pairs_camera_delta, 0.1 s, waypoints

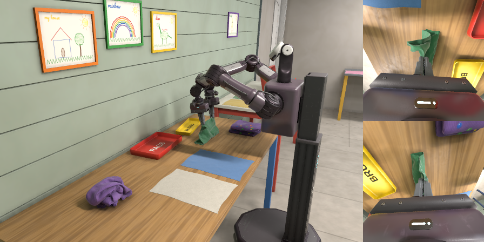R 205 -33 1966, 13 98 12, 84 -4 -54, 2. L 135 10 1855, 23 94 27, -84 5 54, 2. Base. Camera 1486, 0 -95 -31

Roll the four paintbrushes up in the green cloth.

R: position x=+0 y=+0 z=+0 rotation rx=+0.5 ry=-0.3 rz=+0.5 grip=-2 | L: position x=+0 y=+0 z=+0 rotation rx=+0.2 ry=-0.2 rz=+0.5 grip=+2 | base forward=+0 left=+0 turn_left=+0.0
